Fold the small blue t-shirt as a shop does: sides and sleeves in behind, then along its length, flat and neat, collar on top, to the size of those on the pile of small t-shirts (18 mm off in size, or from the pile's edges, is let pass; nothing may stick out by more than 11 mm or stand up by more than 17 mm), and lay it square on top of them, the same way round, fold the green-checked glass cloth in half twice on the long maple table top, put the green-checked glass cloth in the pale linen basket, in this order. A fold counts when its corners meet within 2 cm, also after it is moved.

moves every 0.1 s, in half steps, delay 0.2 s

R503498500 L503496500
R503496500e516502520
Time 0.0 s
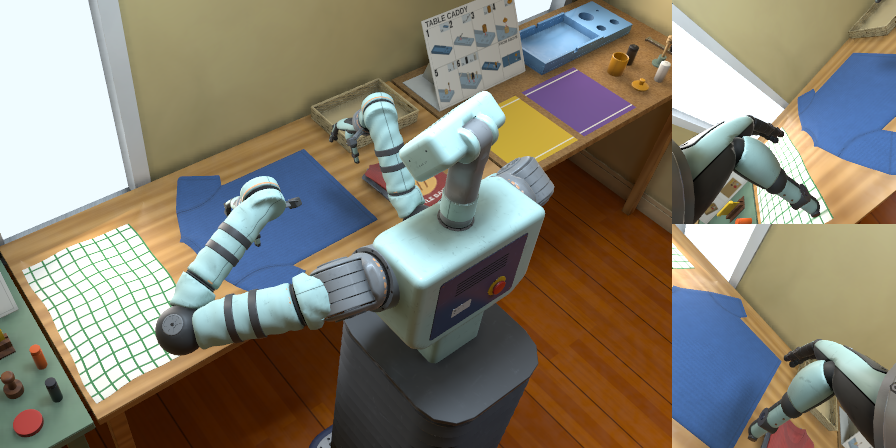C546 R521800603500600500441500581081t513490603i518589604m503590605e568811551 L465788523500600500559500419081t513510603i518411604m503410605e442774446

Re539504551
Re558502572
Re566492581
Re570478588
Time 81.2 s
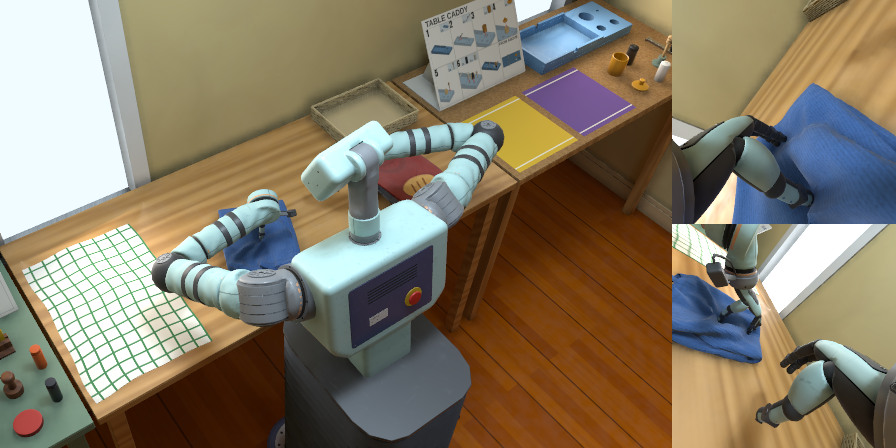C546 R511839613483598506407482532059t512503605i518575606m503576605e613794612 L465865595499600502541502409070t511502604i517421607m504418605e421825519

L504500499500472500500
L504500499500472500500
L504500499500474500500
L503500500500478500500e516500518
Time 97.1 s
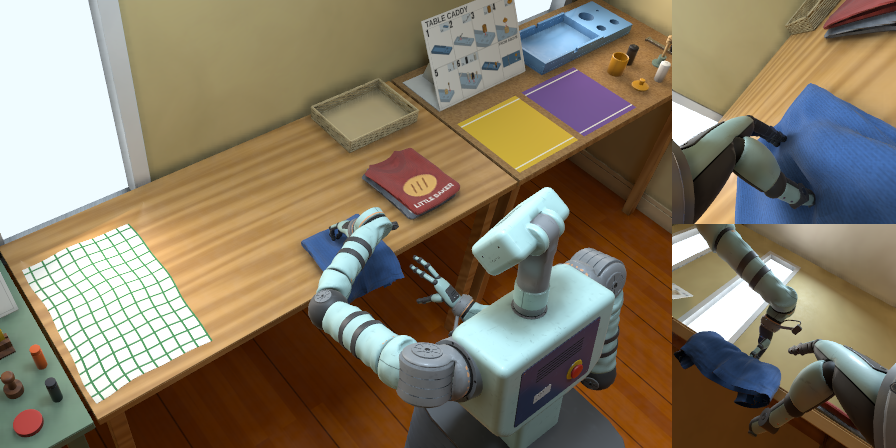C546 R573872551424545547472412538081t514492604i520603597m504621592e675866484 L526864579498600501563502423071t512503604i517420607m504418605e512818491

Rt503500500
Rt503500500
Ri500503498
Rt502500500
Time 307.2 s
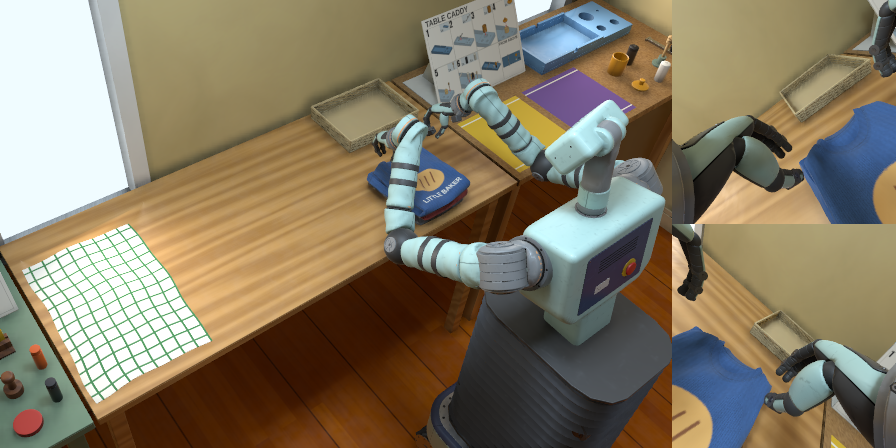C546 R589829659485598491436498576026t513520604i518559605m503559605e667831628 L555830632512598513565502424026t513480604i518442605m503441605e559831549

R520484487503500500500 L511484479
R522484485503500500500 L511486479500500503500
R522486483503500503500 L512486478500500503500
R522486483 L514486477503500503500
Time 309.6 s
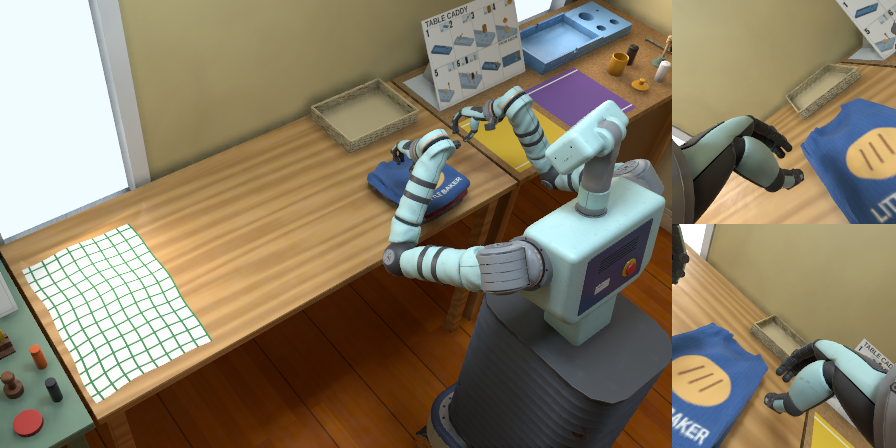C546 R606821647481598498436489576026t513520604i518559605m503559605e676838628 L565821615505598518565511425026t513480604i518442605m503441605e558836544

R508504485 L520504490e482490487
R509508478 L525506485e477488483
R511512474 L526512484e477488483
R511514474 L529516484e478488485
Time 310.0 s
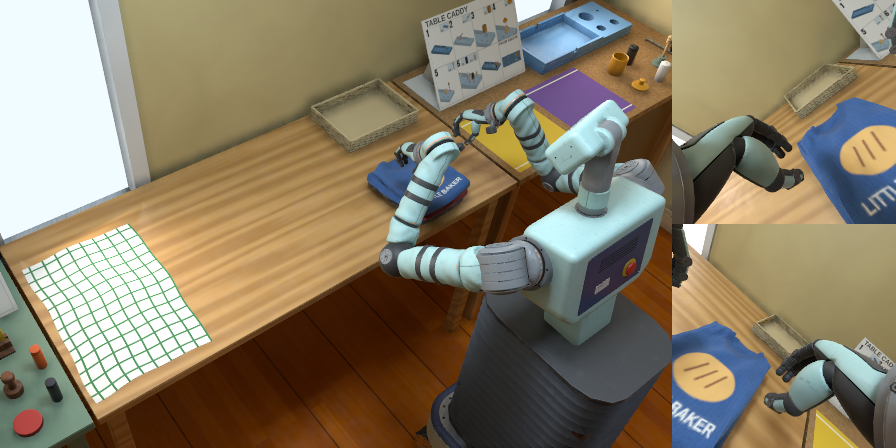C546 R607823645481598498436489576026t513520604i518559605m503559605e677839627 L568823614505598518565511425026t513480604i518442605m503441605e556835542

R510518475 L529516484e481488485
R511520476 L529518484e492498488
R511518476 L527520486
R511520476 L527520486499502499500
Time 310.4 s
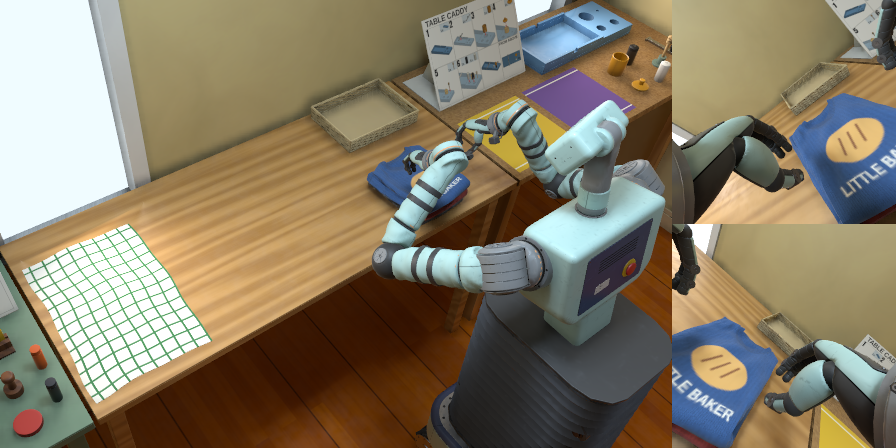C546 R609827640481598498436489576026t513520604i518559605m503559605e679844624 L574827610505598518565511425026t513480604i518442605m503441605e551832539

R509522478 L523520487
R509522481 L522522488
R509522481 L520524487
R508522482 L519524488
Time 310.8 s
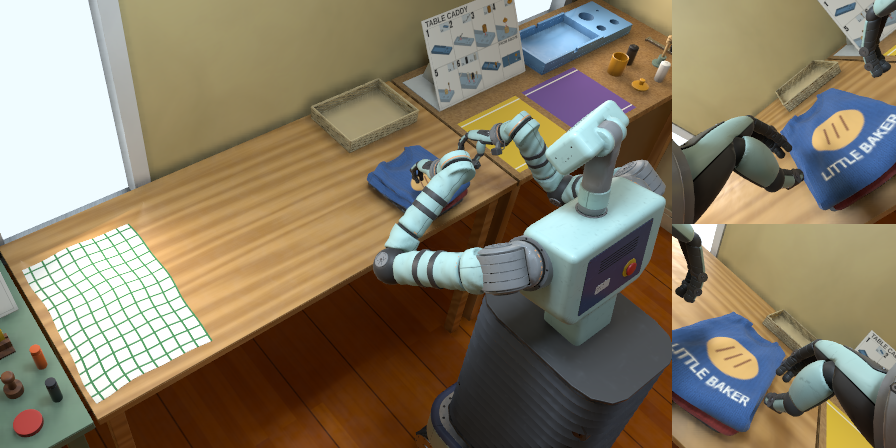C546 R611833635481598498436489576026t513520604i518559605m503559605e682848621 L579833608505598518564510424026t513480604i518442605m503441605e552835537

R508524482 L519524488
R509526483 L516524488
R508526485 L512524489
R506526486 L513526491
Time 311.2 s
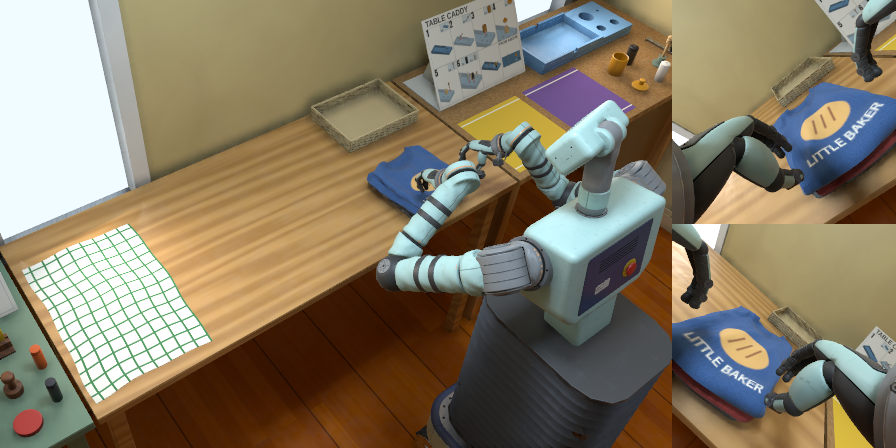C546 R613838631481598498436489576026t513520604i518559605m503559605e686852618 L583839605505598518564510424026t513480604i518442605m503441605e554839534

R506528489 L512528489
R505530490 L510530491
R503530492 L506532495
R503530494 L504530496
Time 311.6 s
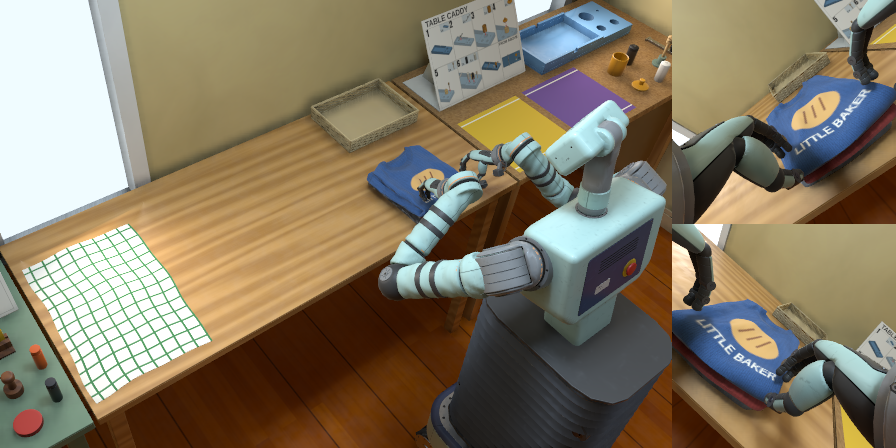C546 R614845629481598498436489576026t513520604i518559605m503559605e691855615 L585845603505598518564510424026t513480604i518442605m503441605e555843531

R503528497 L502526496
R503524497 L502522496
R501516499 L501516499
R500510497 L501510499
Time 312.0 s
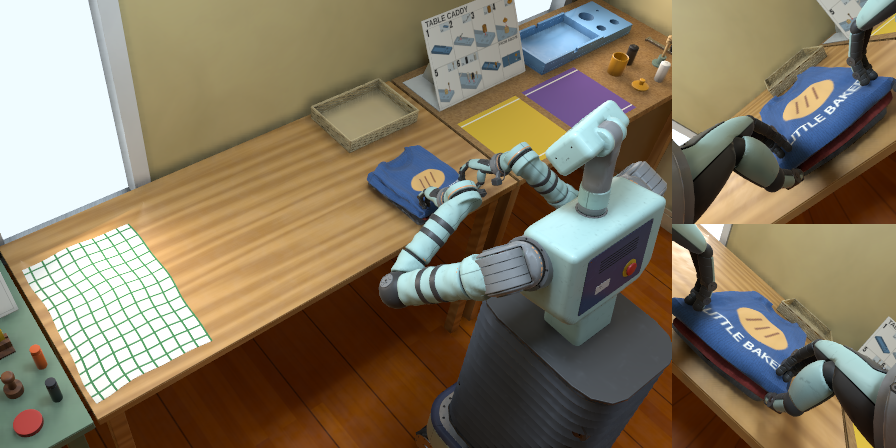C546 R614852628481598498436489576026t513520604i518559605m503559605e696857612 L586852603506598518564510424026t513480604i518442605m503441605e556846527

R500506497 L501504499m500500501
hold
hold
hold
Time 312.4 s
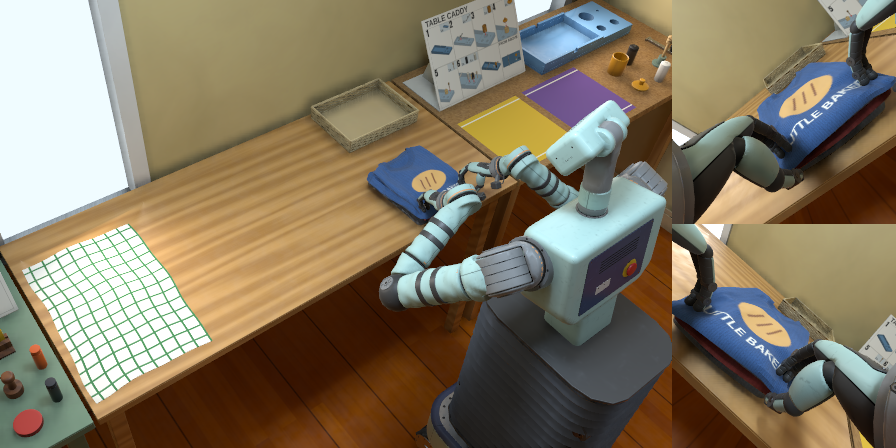C546 R614855628481598498436489576026t513520604i518559605m503559605e698858612 L586855603505598518564510424026t513480604i518442605m503441605e555846525

Lm501500500
Rm500500501
L501500499
hold
Ri500500501 Lm500500501
hold
R501498499 L501498499
R501492499 L501490499
R500482500 L501482499m499499500
R499470499 L501470499
R501460499i500500499 L500460500
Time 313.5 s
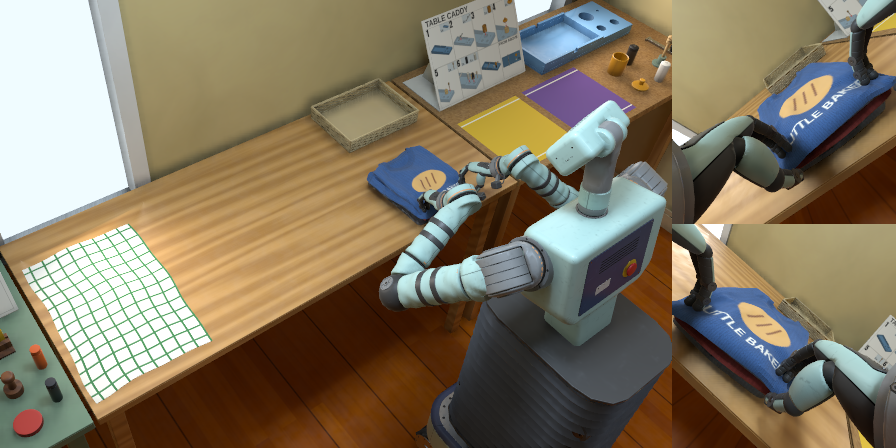C546 R614854628481598498436489576026t513520604i518559606m503559605e698858612 L586854603505598518564510424026t513480604i518442605m504442606e555846525

R501456499 L499458499
R500458503 L494458500
R498460510 L487458504m500501500
R496462517 L479462506
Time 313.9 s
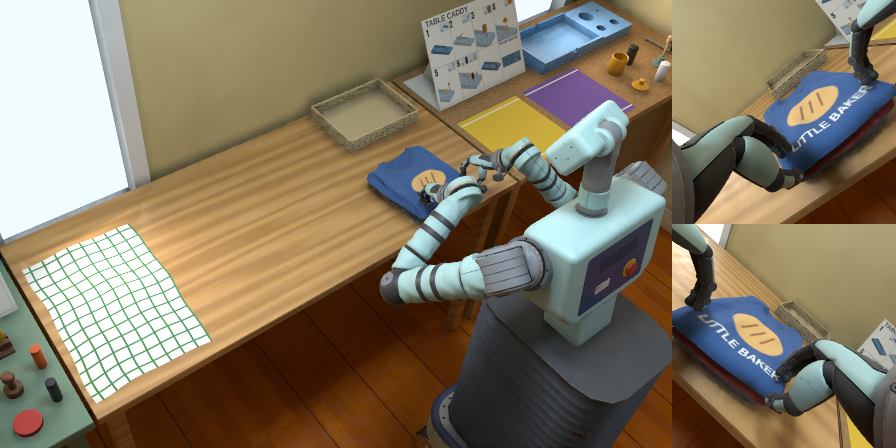C546 R614847628481598498436489576026t513520604i518558605m503559606e692857613 L586847603506598518564510424026t513480604i518442605m503441605e556845529

R495462524 L470462509
R493462525 L467464511
R492464527 L467464511
R492466527 L468464513
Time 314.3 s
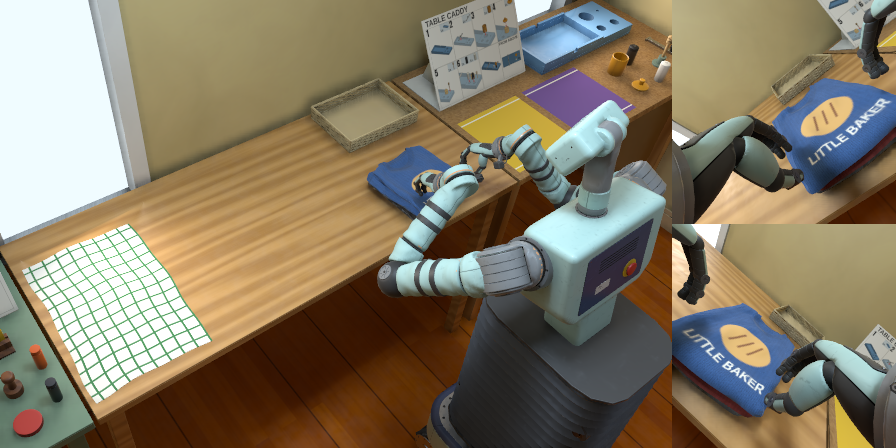C546 R613839632481598498436489576026t513520604i518559605m503559606e687853616 L581839605506598518564510424026t513480604i518442605m503442605e554841532

R492464527 L470464514
R490464525 L474464516
R489464524 L477466516
R489466524 L477466516
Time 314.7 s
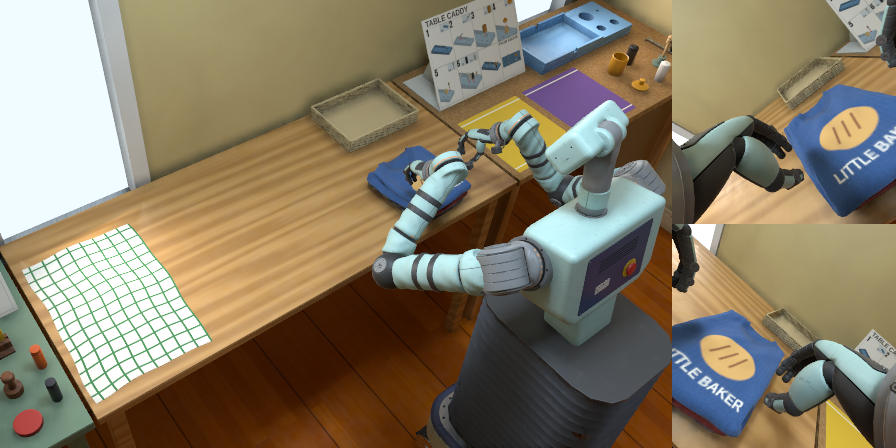C546 R611832638481598498436489576026t513520604i518559605m503559606e682847621 L573832608506598518564510424026t513480604i518442605m503442605e550835534

R486466523 L478468517
R488468522 L480468516
R491476517 L485474514
R494482511 L491482508
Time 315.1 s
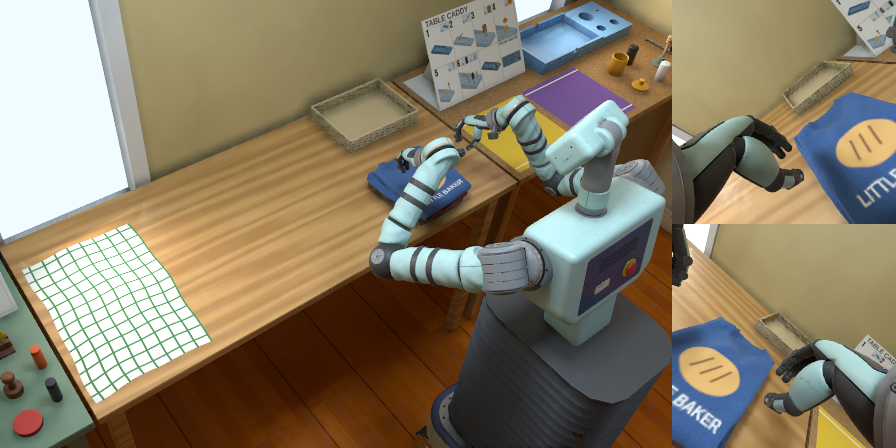C546 R608825644481598498436489576026t513520604i518559605m503559606e678841626 L568825612506598517564510424026t513480604i518442605m503442605e549830537

L497490503
hold
hold
R500496497
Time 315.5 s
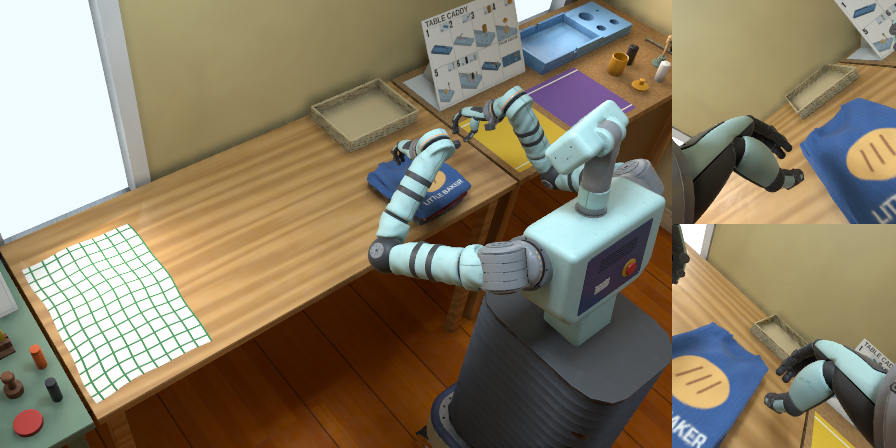C546 R606821647481598498436489576026t513520604i518559605m503559606e676838628 L565821615506598518564510424026t513480604i518442605m503442605e548827539

B500504500
B501512500
R499496496 B502521500
B503529500
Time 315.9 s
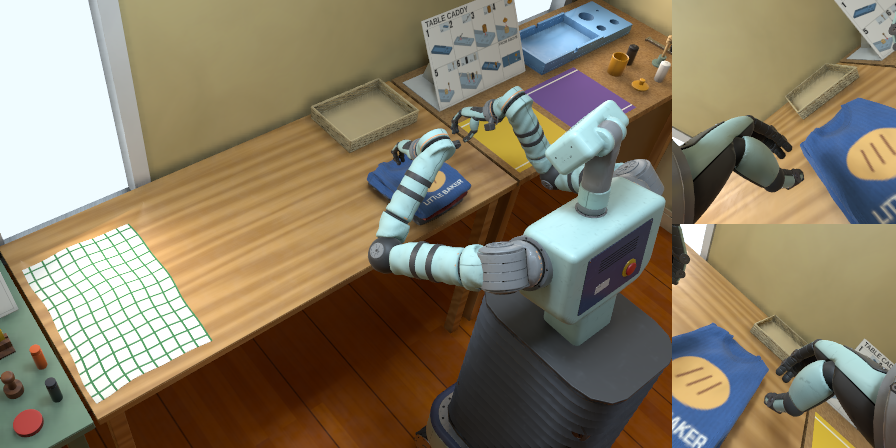C546 R606821647481598498436489576026t513520604i518559605m503559606e676838627 L565821615505598518564510424026t513480604i518442605m503442605e548827539

B503537499
B503544499
B504551500
B505556500
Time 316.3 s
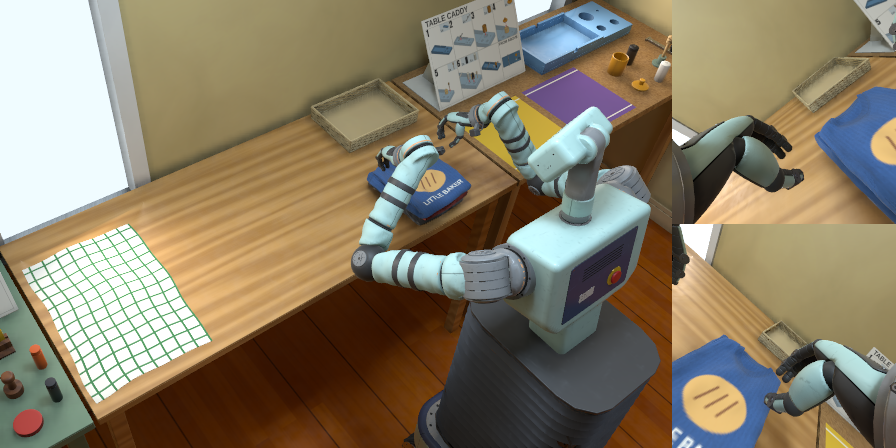C546 R593821640481598498436489576026t513520604i518559605m503559606e665838621 L552822607506598518564510424026t513480604i518442605m503442605e537828532

B505560499
B505564499
L500496497 B506567500
B506568500
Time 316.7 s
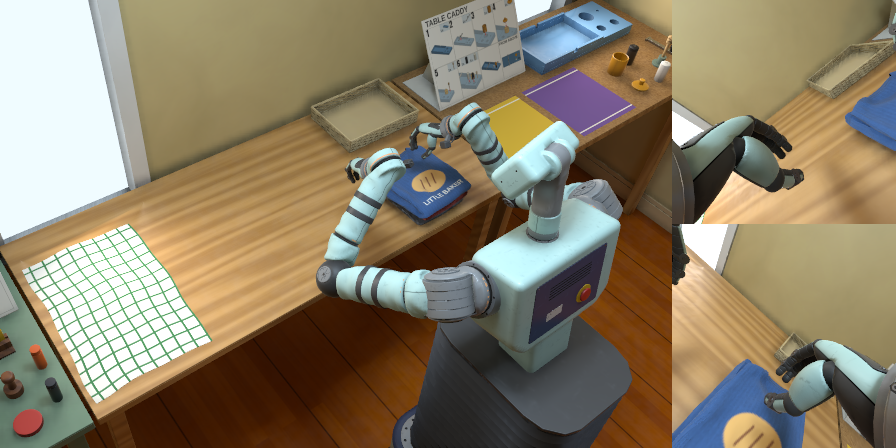C546 R572821626481598498436489576026t513520604i518559605m503559606e644838608 L531822594506598518564510424026t513480604i518442605m503442605e516827520

B506568499
B506568499
B506566499
B505563500
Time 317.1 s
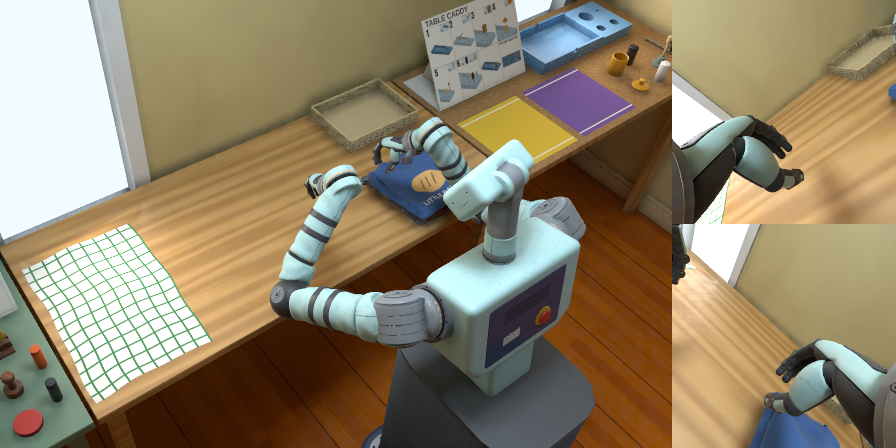C546 R546821611481598498436489576026t513520604i518559605m503559606e619838593 L504821579506598518564510424026t513480604i518442605m503442605e490827505

B505559500
B505555499
B504549499
B503542500
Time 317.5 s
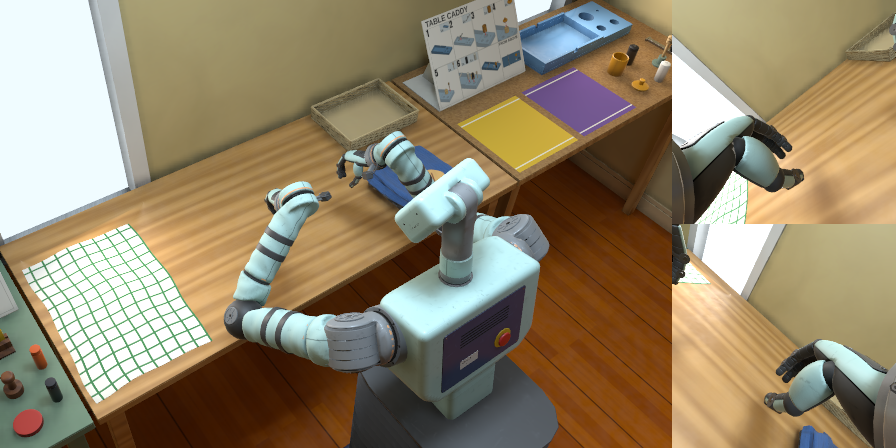C546 R522821597481598498436489576026t513520604i518559605m503559606e595838578 L481821564506598518564510424026t513480604i518442605m503442605e466827491

B503535500
B503527500
B502518500
B501510500
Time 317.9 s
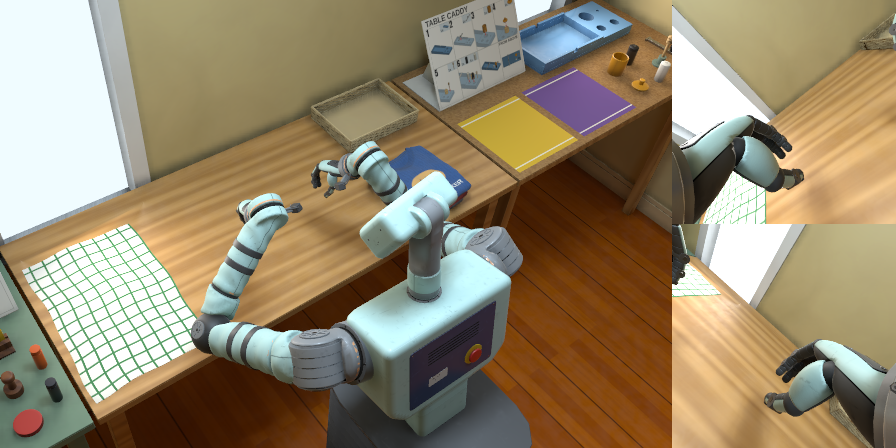C546 R507821587481598498436489576026t513520604i518559605m503559606e578838568 L465821555506598518564510424026t513480604i518442605m503442605e449827481

B501505500
B502507500
B506515500
B510525500
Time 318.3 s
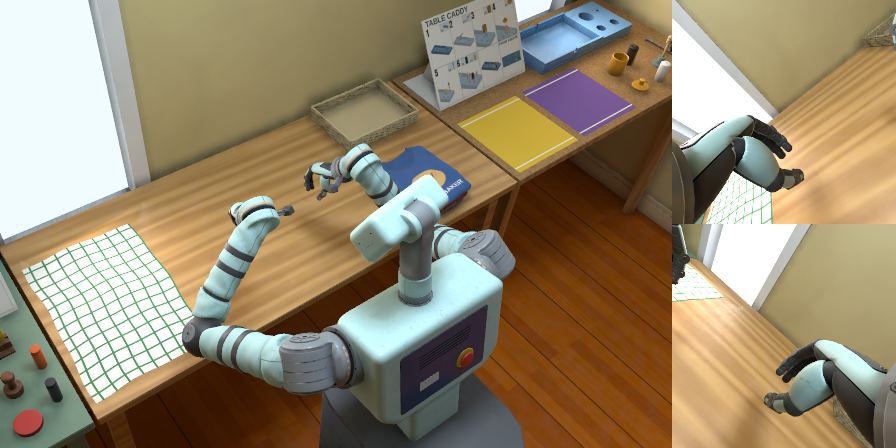C546 R503821586481598498436489576026t513520604i518559605m503559606e573838566 L462821554506598518564510424026t513480604i518442605m503442605e444827478

B513534500
B516542500
B518548499
B520553499
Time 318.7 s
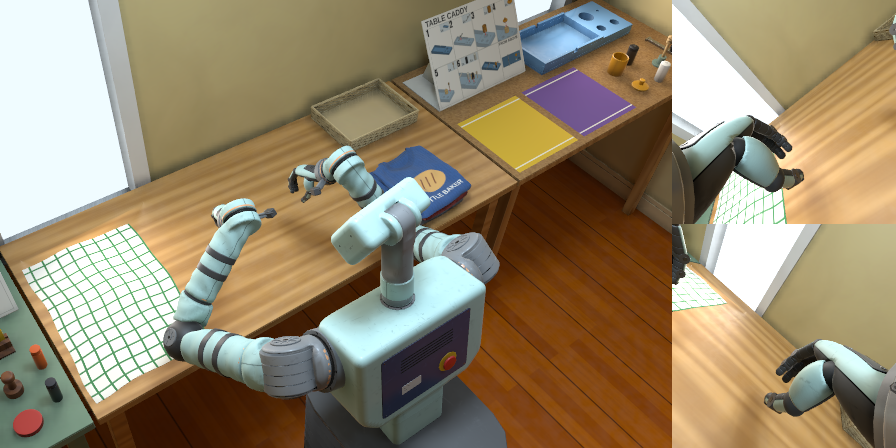C546 R490821583481598498436489576026t513520604i518559605m503559606e562838563 L449822551506598518564510424026t513480604i518442605m503442605e434828475

B522558500
B523561500
B524562500
B524562500
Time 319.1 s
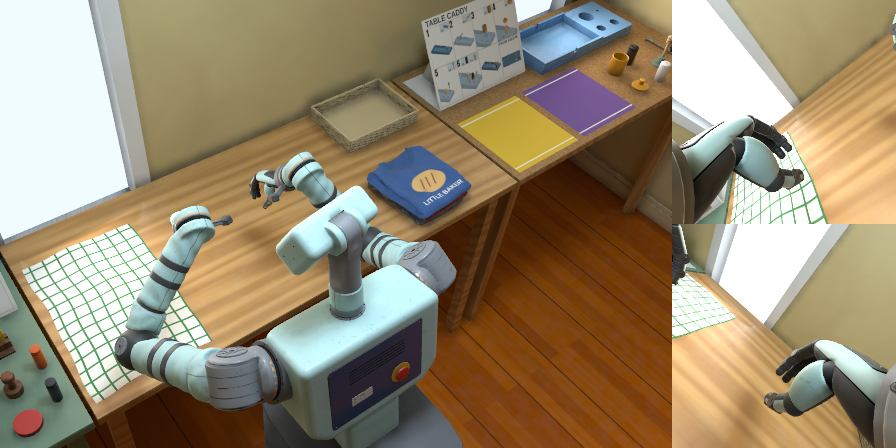C546 R466821576481598498436489576026t513520604i518559605m503559606e539838557 L424821544505598518564510423026t513480604i518442605m503442605e410827469

B524562500
B523560500
B521556500
B519551500
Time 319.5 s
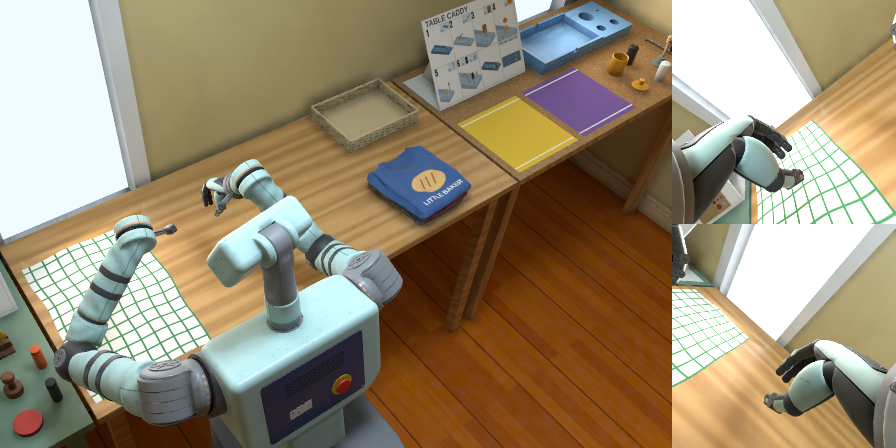C546 R436821569481598498436489576026t513520604i518559605m503559606e510838549 L395822537506598518564510423026t513480604i518442605m503442605e381827462

B517545500
B515538501
B512530500
B508521500
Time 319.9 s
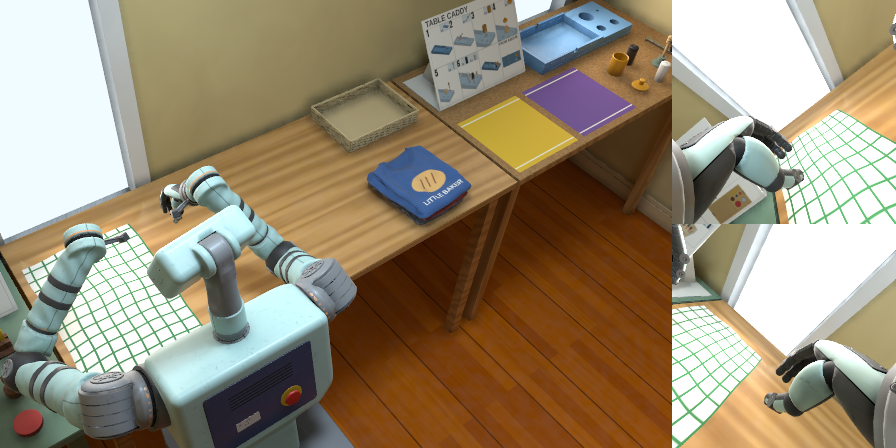C546 R414821562481598498436489576026t513520604i518559605m503559606e486838543 L372822530506598518564510423026t513480604i518442605m503442605e357827456

B505513500
hold
hold
R501498501t500498500i500502500m500501499 L500498503t500501500i500499500m500498500 B500500500
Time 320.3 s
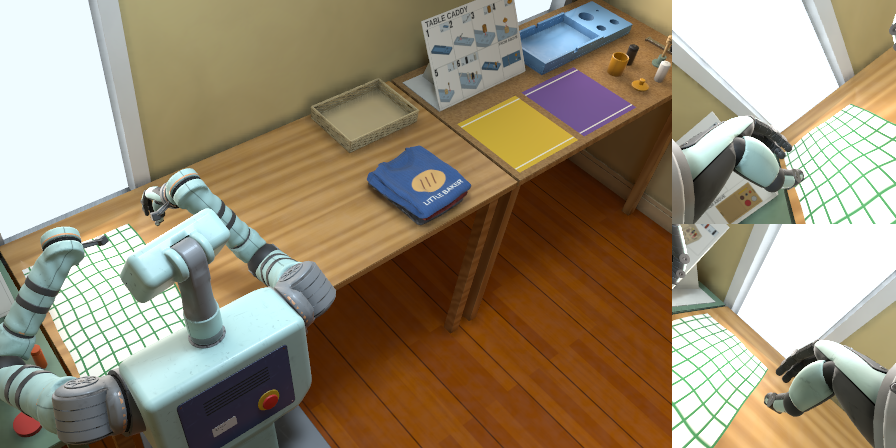C546 R405821560481598498436489576026t513520604i518559605m503559606e476838540 L364822528506598518564510423026t513480604i518442605m503442605e347827453

R494500505m500502499 L490500504499500501500t500502500i500498500
R484504509500502497500 L480504505
R481506512m500501500 L477504508499500501500
R480506513501502499500 L474506513497502503500
